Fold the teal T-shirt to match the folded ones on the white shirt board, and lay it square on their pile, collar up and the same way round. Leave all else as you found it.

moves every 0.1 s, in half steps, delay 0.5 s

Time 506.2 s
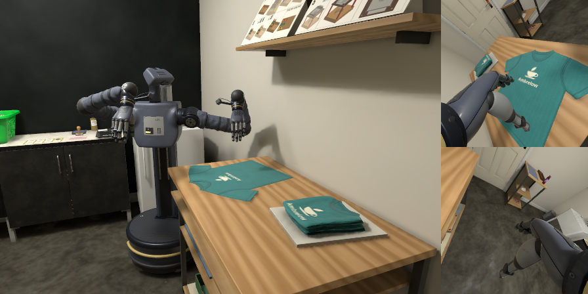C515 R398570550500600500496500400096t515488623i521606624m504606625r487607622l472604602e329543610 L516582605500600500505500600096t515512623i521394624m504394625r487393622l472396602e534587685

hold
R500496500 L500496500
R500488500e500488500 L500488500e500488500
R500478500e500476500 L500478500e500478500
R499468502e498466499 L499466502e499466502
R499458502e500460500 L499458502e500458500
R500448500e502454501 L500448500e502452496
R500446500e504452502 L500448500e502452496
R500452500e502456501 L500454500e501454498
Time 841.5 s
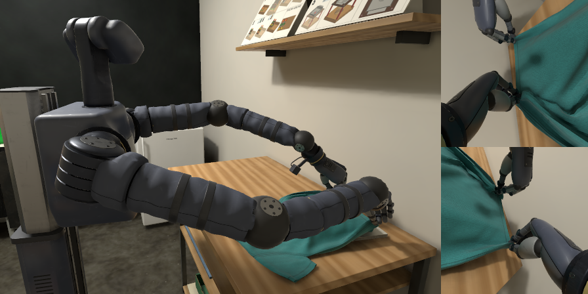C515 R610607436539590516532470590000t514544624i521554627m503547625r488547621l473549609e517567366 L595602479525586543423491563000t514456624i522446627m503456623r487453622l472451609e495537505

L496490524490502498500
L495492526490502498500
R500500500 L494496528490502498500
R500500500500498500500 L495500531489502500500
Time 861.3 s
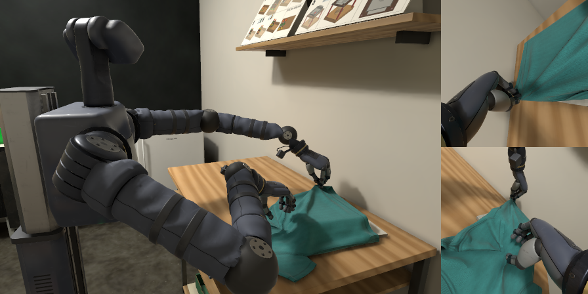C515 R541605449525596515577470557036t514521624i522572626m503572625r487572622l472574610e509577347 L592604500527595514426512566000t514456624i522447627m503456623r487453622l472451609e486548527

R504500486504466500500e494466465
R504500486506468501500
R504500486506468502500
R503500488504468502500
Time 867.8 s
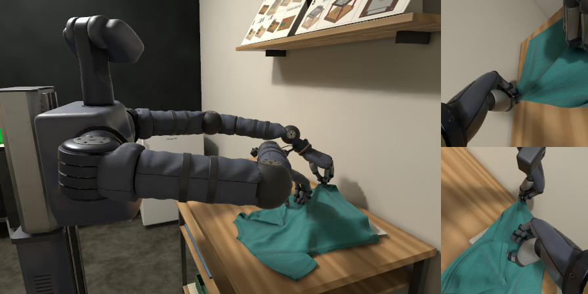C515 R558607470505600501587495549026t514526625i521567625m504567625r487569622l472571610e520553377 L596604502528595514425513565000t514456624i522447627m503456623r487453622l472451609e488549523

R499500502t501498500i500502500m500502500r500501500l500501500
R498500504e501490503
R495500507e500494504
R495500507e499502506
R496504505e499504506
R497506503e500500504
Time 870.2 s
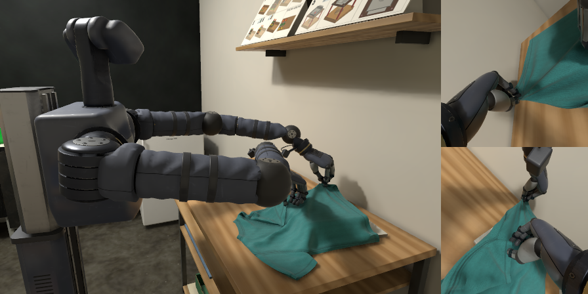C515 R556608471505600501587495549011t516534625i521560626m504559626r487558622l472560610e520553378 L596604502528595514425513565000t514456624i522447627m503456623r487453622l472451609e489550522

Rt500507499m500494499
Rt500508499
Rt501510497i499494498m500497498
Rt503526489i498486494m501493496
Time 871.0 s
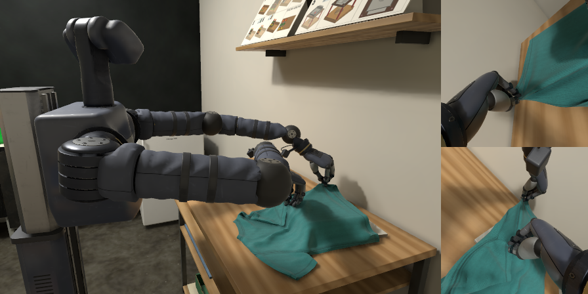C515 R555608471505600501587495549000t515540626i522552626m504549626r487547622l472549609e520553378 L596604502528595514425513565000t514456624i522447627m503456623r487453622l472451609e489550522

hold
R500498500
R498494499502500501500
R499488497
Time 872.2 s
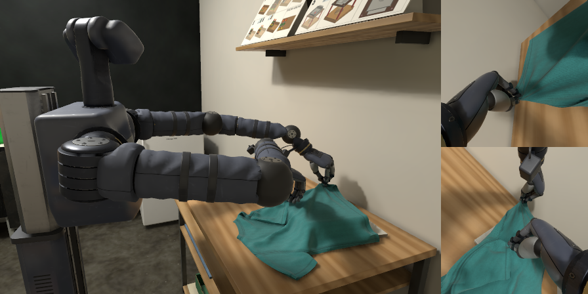C515 R555603471504600504586494551000t514547623i522551626m505547625r487547622l472549609e520552376 L596603502529595514425513565000t514456624i522447627m503456623r487453622l472451609e489550522

hold
hold
R500500496503498499500 L498496499
R501500494504496500500 L496494498
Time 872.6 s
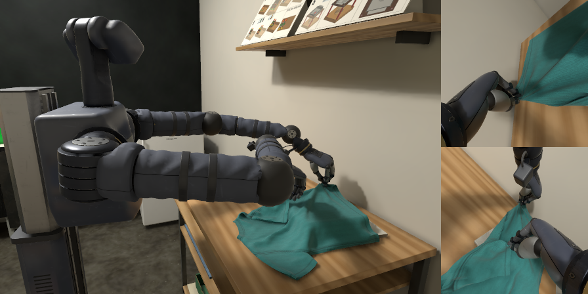C515 R554602470504600504586494551000t514547623i522551626m505547625r487547622l472549609e521551375 L596604502528595514425513565000t514456624i522447627m503456623r487453622l472451609e489550522

R501500492506496501500 L494492498
R502500490506496501500 L495490496501502498500
R502500490508496501500 L494490498
R505500489508494501500 L495490496
R506500487508494501500 L496490494501502498500e495486507
R504500486510494502500 L497488492
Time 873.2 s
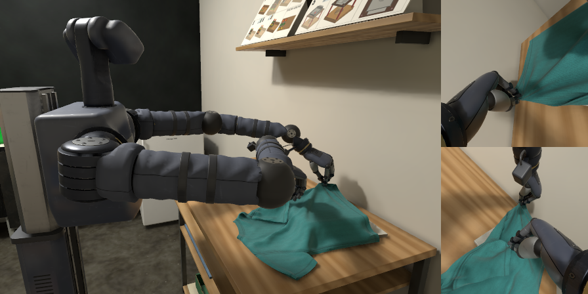C515 R555602469504600507585493553000t514547623i522550626m505547625r487547622l472549609e520552372 L596603501529595514425513565000t514456624i522447627m503456623r487453622l472451609e488549523

R504500486510494502500 L500486491
R504500486510492502500 L498488490500502500500
R505498485511492500500 L498488488501502498500
R505500485509492500500 L499488487501502498500
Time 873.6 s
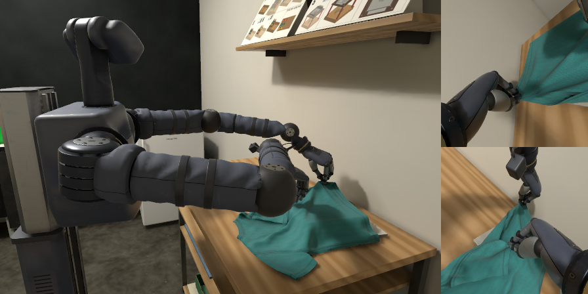C515 R555602467503599513583490556000t514547623i522550626m505547625r487547622l472549609e520553367 L595600500530594514426514566000t514456624i522447627m503456623r487453622l472451609e487547525

R505500485508492501500 L499490487
R505500483510494502500 L499492487
R505500485511494500500 L500494485503500499500
R505500485509492500500 L502494486
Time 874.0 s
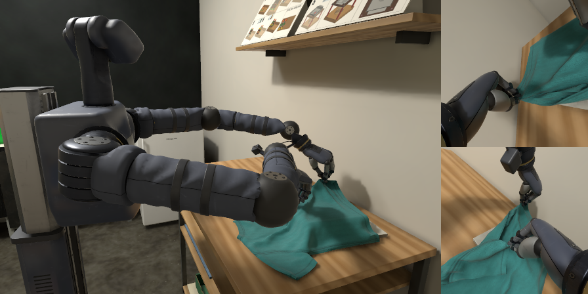C515 R556602465501598521580487559000t514547623i522550626m505547625r487547622l472549609e519555361 L595598498531594514427514567000t514456624i522447627m503456623r487453622l472451609e487545525

R505502485509492500500 L504496486503500499500
R506502485509494500500 L503496488503500499500
R506502487508494501500 L504496486
R504500486506496501500 L506496487503500499500
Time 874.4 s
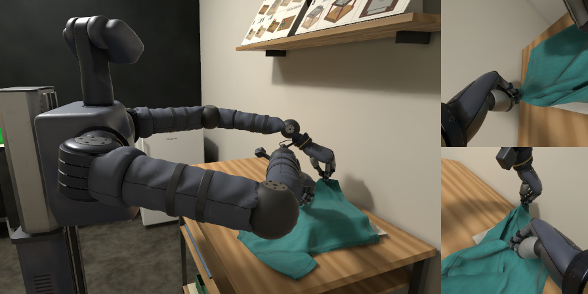C515 R557602462499596527577483562000t514547623i522550626m505547625r487547622l472549609e518557355 L595596496532594515427514567000t514456624i522447627m503456623r487453622l472451609e487543525

R503500488506496501500m500489494 L505498489
R503502488506496501500e496498485 L505498489
R504502491504496500500e497496488 L504500491502502501500
R503502493504496500500e498498490 L503500493
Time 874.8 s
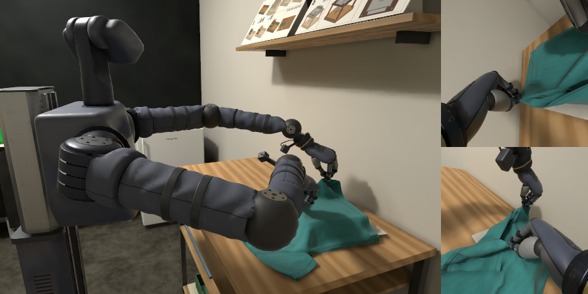C515 R558602459497594533573479565000t514547623i522550626m505547625r487547622l472549609e516558350 L596595493532593517428513568000t514456624i522447627m503456623r487453622l472451609e488543523

L502500496
hold
hold
hold
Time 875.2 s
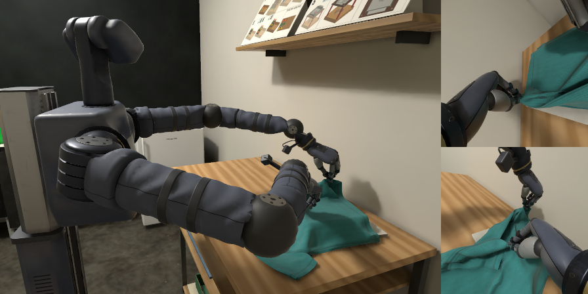C515 R559602457496593537572477566000t514547623i522550626m505547625r487547622l472549609e515558347 L597595490532593518428512568000t514456624i522447627m503456623r487453622l472451609e490542521

hold
hold
hold
L500500500
R498500499 L504500495503498499500
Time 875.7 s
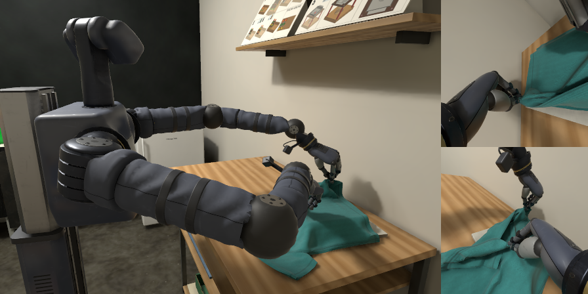C515 R559602456496592538571476566000t514547623i522550626m505547625r487547622l472549609e515558347 L597595490532593518428512568000t514456624i522447627m503456623r487453622l472451609e490543520

R498502499499498497500 L507502490
R499502497 L508502486504498500500
R497504497 L507504488504496500500
R497504497501500498500 L510506487504496500500
R496504498501498498500 L511508485504496500500
R496502498501498498500 L510510482507496499500e509494474
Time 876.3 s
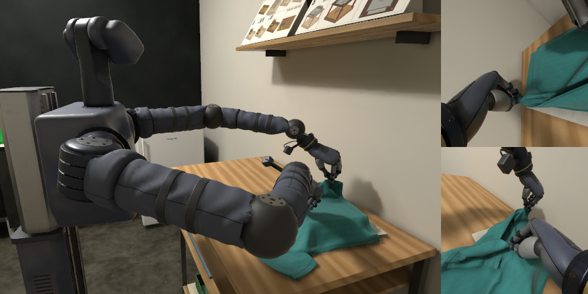C515 R559603456496593538570476567000t514548623i522550626m505547625r487547622l472549609e515558347 L598595489532593519428511568000t514456624i522447627m503456623r487453622l472451609e490542519

R496504498501498498500 L510510482507496499500e510492472
R496504498502498496500 L508510482507496499500
R494504498 L505512483507494499500
R494502498501500498500 L505512485507494499500
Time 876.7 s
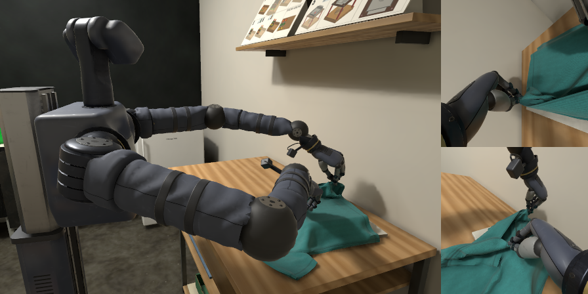C515 R558603456497593538569475567000t514548623i522550626m505547625r487547622l472549609e515559346 L600597486532592523426509566000t514456624i522447627m503456623r487453622l472451609e493543514

R496500498500500496500 L504512486504496500500
R496500498 L505512489504496500500
R496502498501498498500 L505514489504496500500
L502512490505496498500
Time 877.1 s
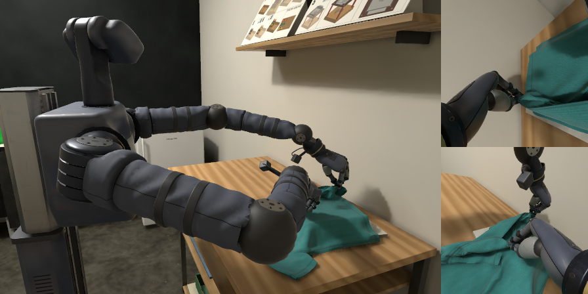C515 R558604455499592538568473568000t514548623i522550626m505547625r487547622l472549609e514559345 L601599483531590529423506564000t514456624i522446627m503456623r487453622l472451609e495541508

R498502499501500498500 L501510492
L500504496
hold
L499500502
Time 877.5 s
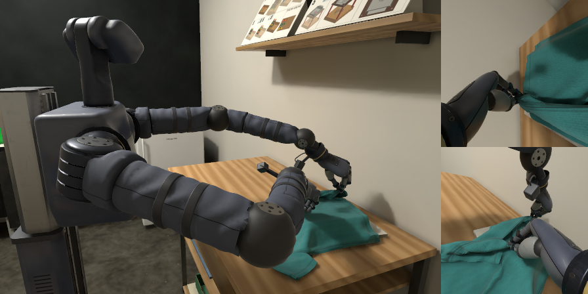C515 R557605455500592539567471568000t514548623i522550626m505547625r487547622l472549609e514560344 L603602480531589534421504561000t514455624i522446627m503456623r487453622l472451609e496542504

hold
hold
hold
R496500500 L497500501
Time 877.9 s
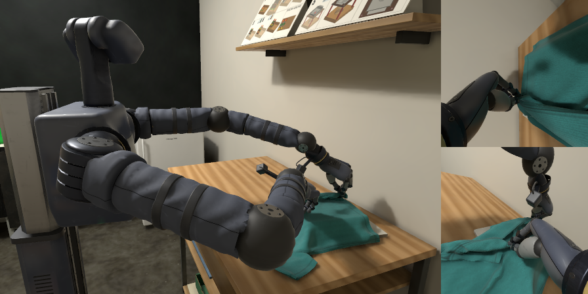C515 R557605455501592539567470568000t514548623i522550626m505547625r487547622l472549609e513561344 L603603479531588535421504561000t514455624i522446627m503456623r487453622l472451609e496543503

R493500501501498498500 L494502499
R491502500502498496500 L492502499
R489504500500498496500 L492502499
R487504499500498496500 L491502500
R487502501502498496500 L489500500
R485504500502498496500 L489500500497500501500
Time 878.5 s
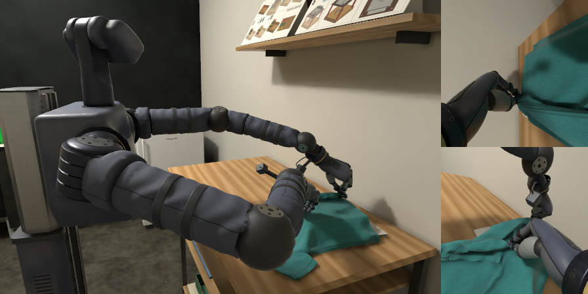C515 R556605455501592539566470568000t514548623i522550626m505547625r487547622l472549609e513561343 L602603479531588535421504561000t514455624i522446627m503456623r487453622l472451609e496542504

R486506498500498496500 L489502500
R487504499500498496500 L489504500
R489504500502498496500 L492502499
R489504500502498496500 L494502499
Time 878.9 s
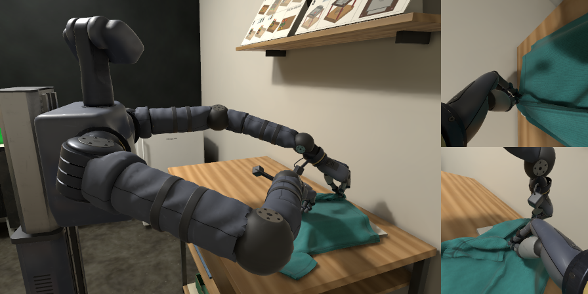C515 R554605455504592539565468569000t514548623i522550626m505547625r487547622l472549609e512563342 L600604479531588535421504561000t514455624i522446627m503456623r487453622l472451609e495541506

R491502500 L494502499
L496500500
hold
hold
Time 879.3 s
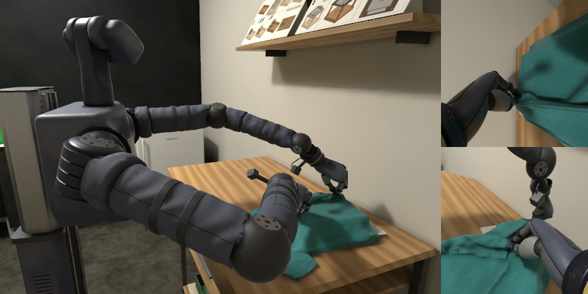C515 R551606455506592540563466570000t514548623i522550626m505547625r487547622l472549609e511565341 L598604479531589534421504561000t514455624i522446627m503456623r487453622l472451609e495539508

hold
hold
hold
L499500497
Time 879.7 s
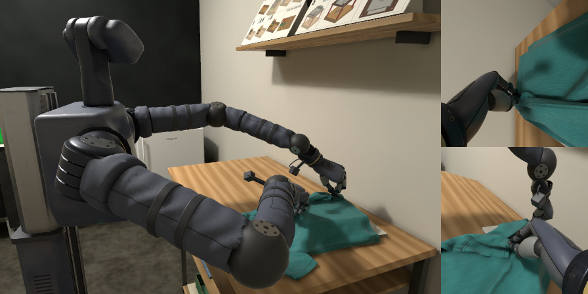C515 R550607455507591540562464570000t514548623i522550626m505547625r487547622l472549609e511566341 L597605479530589534421504561000t514455624i522446627m503456623r487453622l472451609e494539509

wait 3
Rt506530482i497480490m500492494r500501500l500502501 Lt506467481i496525488m501503498r500498500l500499500
Rt503511493i498493496m500502498r500508500l499507501 Lt504486492i498509496m501494500r500492500l499494501
Rt502489501i500510501m499511501r499514500l499514501 Lt502510500i499494498m500485502r499480502l499485501
Rt501480502i500513500m500514501r500515500l500515500 Lt501518501i499488499m500484502r500486500l500483500
Rt501477503i500515501m500511501r501511500l501510500 Lt502520501i498485499r501492499
Rt500486501i499509499m500509500r501506500l501506499 Li499490500m501489502r501496499l501493499
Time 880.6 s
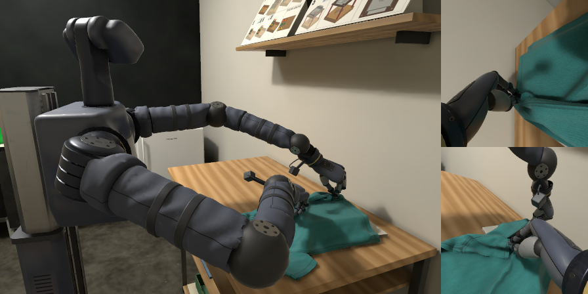C515 R550607455507591540562464570000t514548623i522550626m505547625r487547622l472549609e511566341 L597605479531589534421504561000t514455624i522446627m503456623r487453622l472451609e494539509

Rt500496500i499503499 Lt500504500i500498500m501493501r500496500
Rt500501500 Lt500499500
Rl500501500 Lm500499500
hold
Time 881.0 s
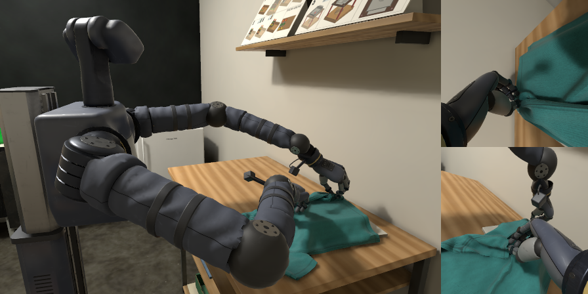C515 R550607455507591540562464570015t515532624i522563626m504561625r487563622l472565610e511566341 L597605479530589534421504561017t515470624i521435625m503440625r487437622l472434609e494539509

hold
hold
hold
hold
R499496497 L500500500498502499500
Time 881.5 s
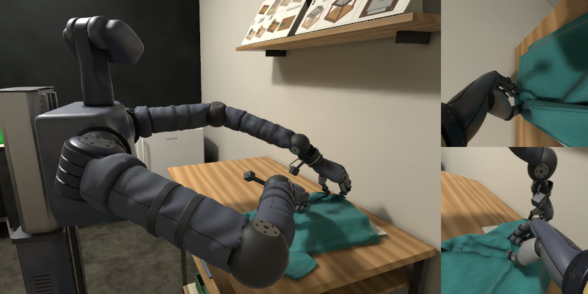C515 R550607455507591540562464570022t515528624i521566625m504566625r487565622l472568609e511566341 L597605479530589534421504561024t515473624i521433625m504434626r487433622l472431609e494539509

R498494495
R499492493498500499500 L501502498
R499490493
R498488490 L500502496497500501500
R498490488499502502500 L500502496
R498490488 L502502496497500501500
R498488488497500501500 L502502494
R499486487 L502502494497502501500
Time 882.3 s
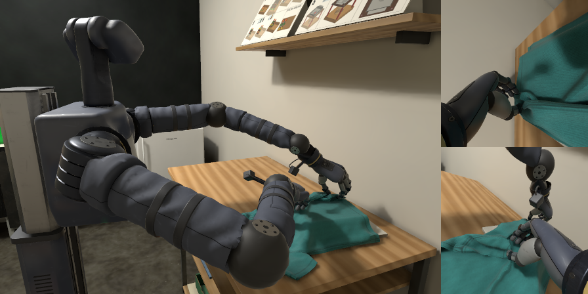C515 R550605454507591540562465570022t515528624i521566625m504566625r487565622l472568609e511564340 L597605478531589533421505562024t515473624i521433625m504434626r487433622l472431609e494539509

R500488485 L501500492
R499488482497500501500 L503500493496502500500
R499486482 L505500489
R500486480497500501500 L506502487496500498500
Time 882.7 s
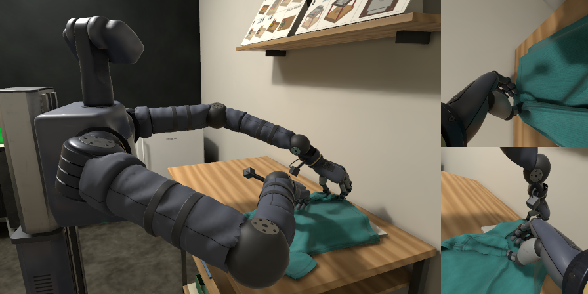C515 R550603451506592539563466570022t515528624i521566625m504566625r487565622l472568609e510563337 L598605477530590531421505562024t515473624i521433625m504434626r487433622l472431609e495541508

R501488477495500502500 L506500481496502498500
R500488474e495476482 L509500480496502500500
R501486472496500500500 L509502480496502500500
R501484472496500500500 L507500479496502500500
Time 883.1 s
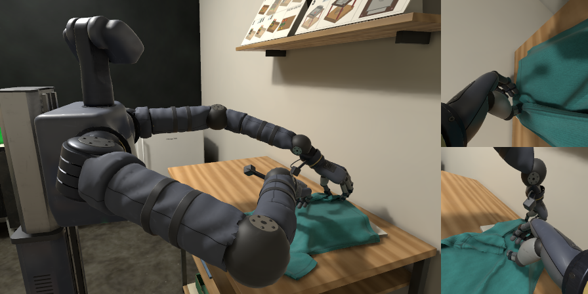C515 R549600448506592538563467571022t515528624i521566625m504566625r487565622l472568609e509560335 L598606476530591529422506562024t515473624i521433625m504434626r487433622l472431609e495542507

R502484470496502500500 L507500479496502500500
R502484470495502502500 L506500481496502500500
R504482471 L505500485496500500500
R504478471493500501500 L501494487494500499500
